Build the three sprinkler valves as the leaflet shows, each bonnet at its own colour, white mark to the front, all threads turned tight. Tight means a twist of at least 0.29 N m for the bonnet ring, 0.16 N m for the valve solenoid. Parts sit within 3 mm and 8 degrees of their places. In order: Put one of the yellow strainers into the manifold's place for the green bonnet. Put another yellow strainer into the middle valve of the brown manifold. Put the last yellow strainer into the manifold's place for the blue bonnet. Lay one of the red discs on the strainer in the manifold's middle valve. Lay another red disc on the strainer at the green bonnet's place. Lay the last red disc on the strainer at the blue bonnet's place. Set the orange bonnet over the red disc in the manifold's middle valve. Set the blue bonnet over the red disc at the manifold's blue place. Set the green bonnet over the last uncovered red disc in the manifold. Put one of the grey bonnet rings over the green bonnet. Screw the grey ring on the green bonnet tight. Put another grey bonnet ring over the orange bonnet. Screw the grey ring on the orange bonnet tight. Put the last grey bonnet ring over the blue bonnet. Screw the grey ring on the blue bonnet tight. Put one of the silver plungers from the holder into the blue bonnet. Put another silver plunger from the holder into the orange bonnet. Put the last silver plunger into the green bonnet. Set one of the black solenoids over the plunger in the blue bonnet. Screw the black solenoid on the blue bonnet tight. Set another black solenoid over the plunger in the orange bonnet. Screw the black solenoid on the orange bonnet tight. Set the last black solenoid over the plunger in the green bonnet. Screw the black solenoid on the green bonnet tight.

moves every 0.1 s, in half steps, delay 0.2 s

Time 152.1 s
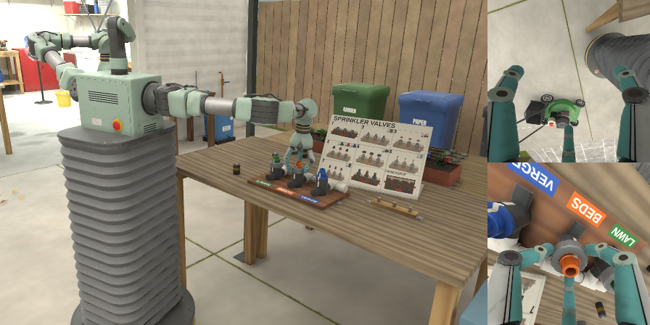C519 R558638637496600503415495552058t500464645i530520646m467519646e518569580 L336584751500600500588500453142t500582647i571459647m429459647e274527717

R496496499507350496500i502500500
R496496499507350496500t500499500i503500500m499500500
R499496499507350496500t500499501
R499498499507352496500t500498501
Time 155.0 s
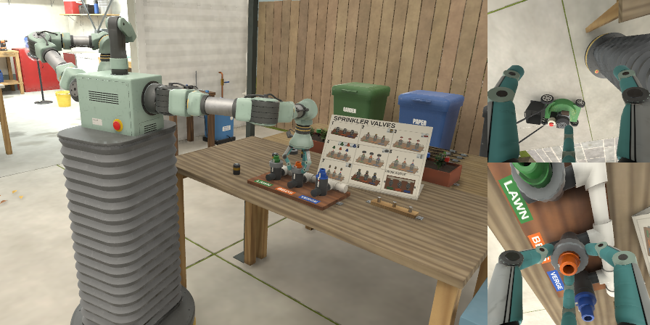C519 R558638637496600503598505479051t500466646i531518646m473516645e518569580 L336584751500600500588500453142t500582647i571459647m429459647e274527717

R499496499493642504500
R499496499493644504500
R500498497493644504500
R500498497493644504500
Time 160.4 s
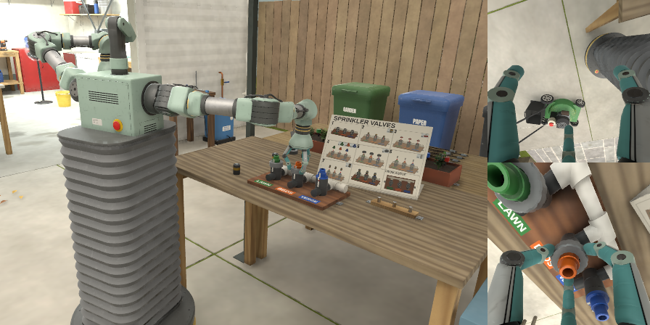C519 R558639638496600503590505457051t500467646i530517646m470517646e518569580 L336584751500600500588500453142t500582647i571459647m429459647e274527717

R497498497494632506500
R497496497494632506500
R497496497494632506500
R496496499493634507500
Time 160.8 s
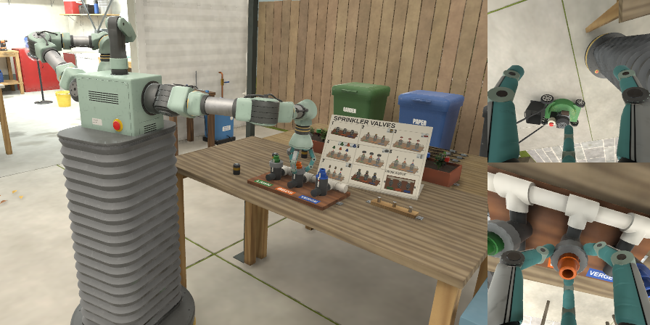C519 R558639638497600503535504406051t500467646i529517645m470517646e518569580 L336584751500600500588500453142t500582647i571459647m429459647e274527717

R496496499493634507500
R496498499493634507500
R494498497494634506500
R494496497496634507500i471486487m531484484
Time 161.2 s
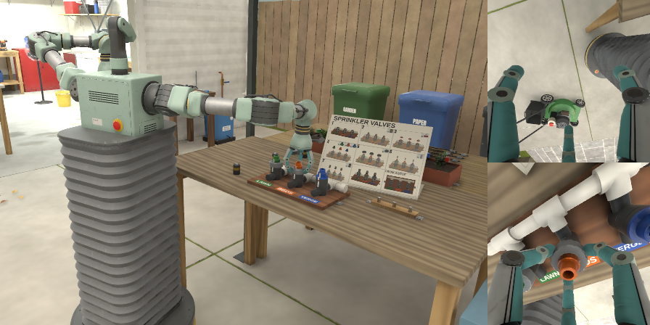C519 R558639638497600503460501408051t500468646i529517645m470517647e518569580 L336584751500600500588500453142t500582647i571459647m429459647e274527717

R494496497496632507500
R493496499496632507500
R493496499496632507500
R493496499496634507500
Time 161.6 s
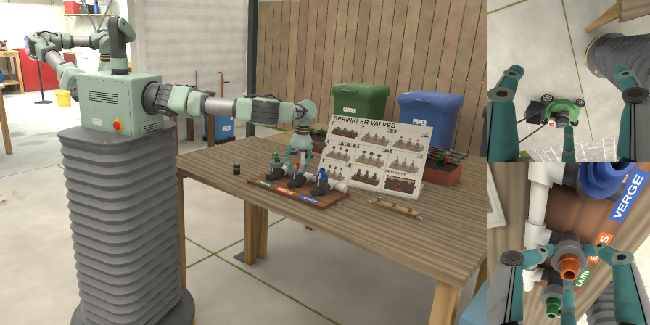C519 R558639638497600503408498462051t500468645i528517645m469516647e518569580 L336584751500600500588500453142t500582647i571459647m429459647e274527717

R494496500496634507500
R494496500496634507500
R494496500497622506500m532485484
R493496501499602504500
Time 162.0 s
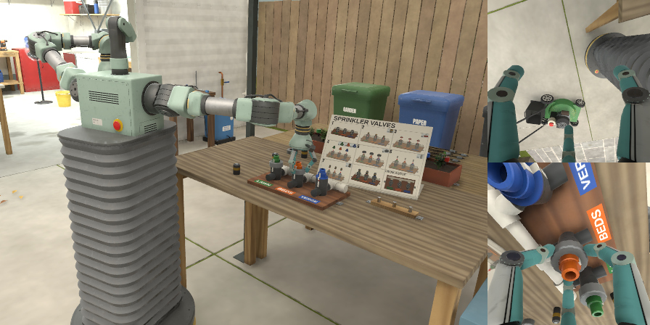C519 R558639637497600502407496537051t500468645i529518646m469517647e518570580 L336584751500600500588500453142t500582647i571459647m429459647e274527717

R493496501499580504500
R494496503499566504500
R496496501500556503500
R496496501500550503500t500519493i470485486m532485483
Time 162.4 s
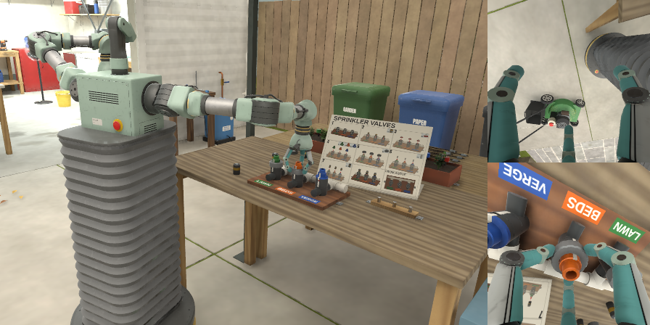C519 R558639637497600502443497582051t500468645i529518646m470517647e518570580 L336584751500600500588500453142t500582647i571459647m429459647e274527717

R496496501500546503500
R494496503500544503500i468487485m531483484
R493496501500538503500
R493496501501528501500i467489485m529482484
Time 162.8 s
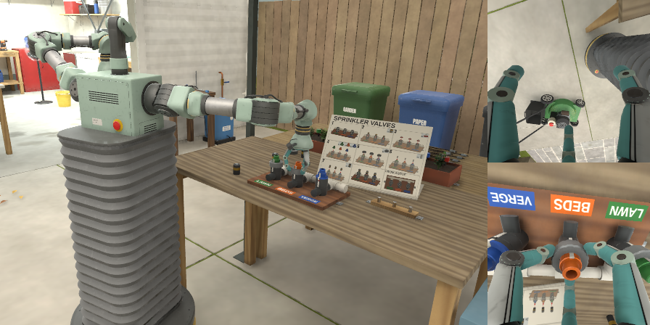C519 R558639637496600502468497595051t500468645i531516646m472519646e518570581 L336584751500600500588500453142t500582647i571459647m429459647e274527717

R493496501501520501500
R493496501501516501500i466489484
R493496501501514501500
R494496503501514501500i466490485m528481484
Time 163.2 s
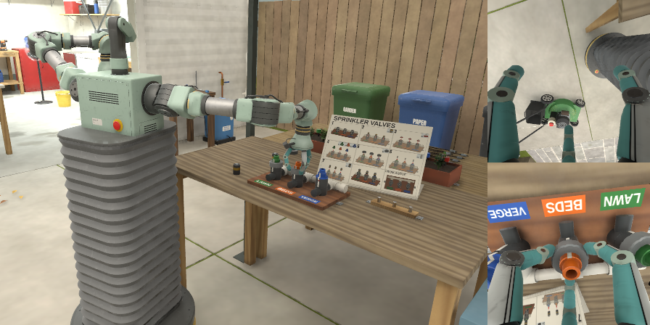C519 R558640637496600502484498599051t500468645i531516646m472519646e518570581 L336584751500600500588500453142t500582647i571459647m429459647e274527717

R496496499500500500500
hold
hold
Ri466491485m528480484
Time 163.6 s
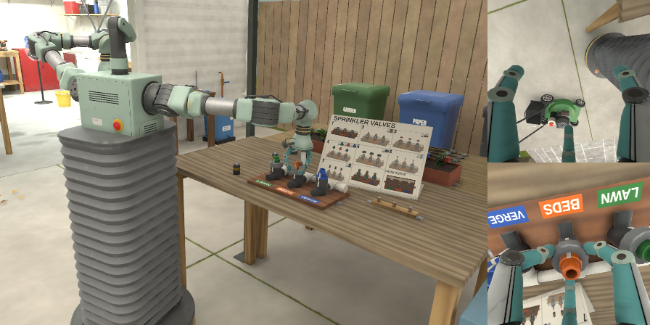C519 R558640637496600501487498599051t500469645i531517646m472519646e518570581 L336584751500600500588500453142t500582647i571459647m429459647e274527717

hold
Rt500517494i469488486m526482486
Rt500508498i485495496m513491496
Rt500499500i500500501m500500501
Rt500498500i501501500m499501500
Rt500497500i502502500m498501500
Rt500497500i503502499m497501499
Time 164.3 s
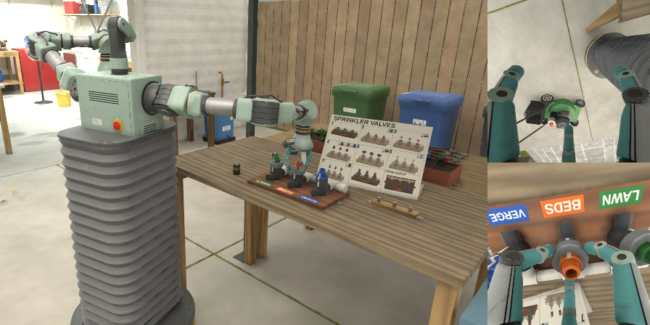C519 R558639637496600501486498599055t500466645i532517647m469520647e518570581 L336584751500600500588500453142t500582647i571459647m429459647e274527717

Rt500494500i504503499m496501499
Rt500495501i503502500m496501500
Rt500496501
Rt500498501m498500500
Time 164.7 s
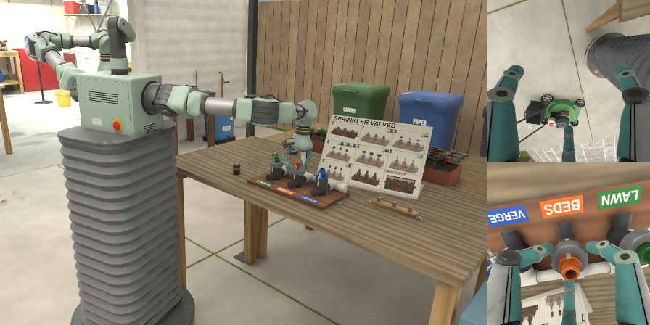C519 R558639637496600501486498599064t500461645i535520646m466521646e518570581 L336584751500600500588500453142t500582647i571459647m429459647e274527717

Rt500497500i501501500m498500500
R499480499499498496500t500495500i504503500m496502500
R497458500499496493500t500495500m496502500
R497432500499474490500i503502500
R497418500500446494500
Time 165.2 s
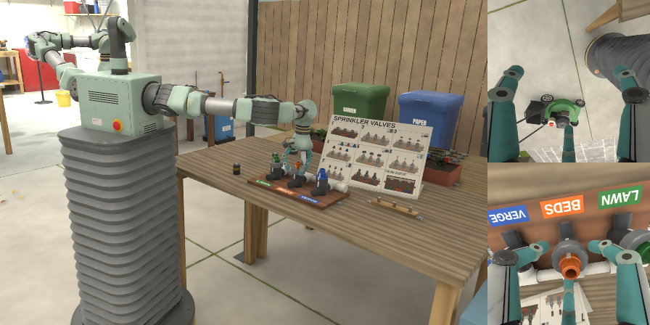C519 R558637637497600501486499599073t500456646i539522647m462522646e518569580 L336584751500600500588500453142t500582647i571459647m429459647e274527717

R497422497500426497500
R499438499500422500500
R499464499500442500500
R499482499500466500500
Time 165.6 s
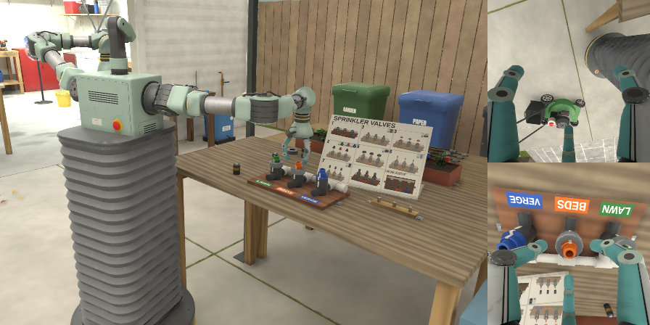C519 R558625637500600501453499588075t500454646i540523647m460523646e518567579 L335584751500600500588500453142t500582647i571459647m429459647e274527717

hold
hold
hold
hold
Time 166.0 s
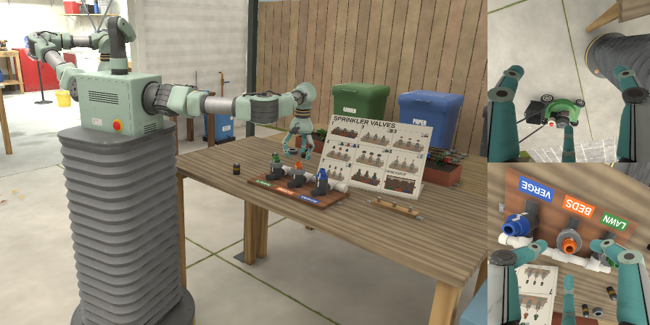C519 R558623637500600501440499580075t500454646i540523647m460523646e518567579 L336584751500600500588500453142t500582647i571459647m429459647e274527717

B499498505
B498493518
B496487534
B495481550
B494476561
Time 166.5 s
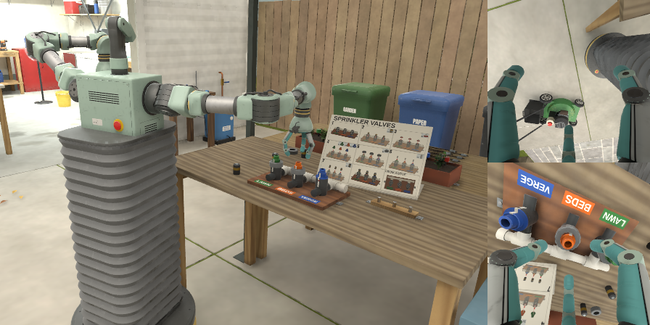C519 R559623644500600500437500577075t500454646i540523647m460523646e522567584 L331584748500600499590500457142t500582647i571459647m429459647e272527710

R501500496 B493472570
B493471575
B493471575
B493473571
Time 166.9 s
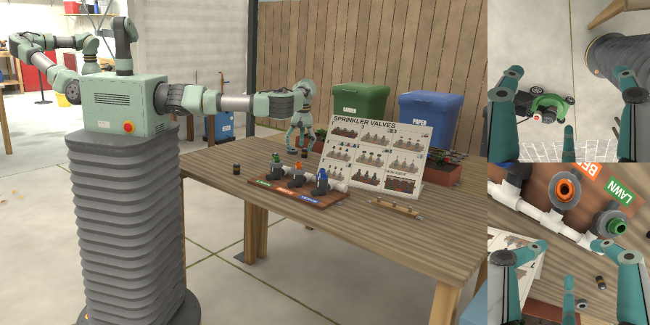C519 R563623670500600500423499564075t500454646i540523647m460523646e537567604 L320584729500600500597500475142t500582647i571459647m429459647e268527681

B494476563
B495481551
B496486536
B498493519
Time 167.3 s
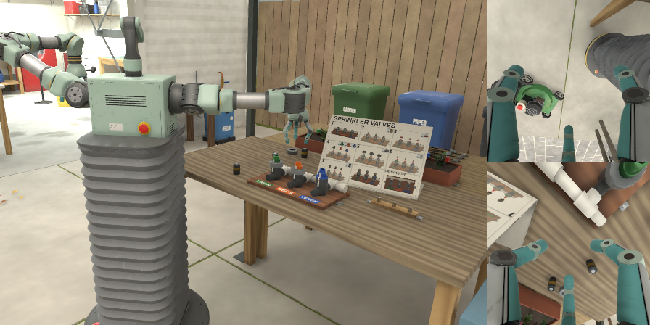C519 R561623695499600500413499549075t500454646i540523647m460523646e547567626 L311584709500600500600500493142t500582647i571459647m429459647e269527653

B498496510
B494493514
B488486528
B483478544
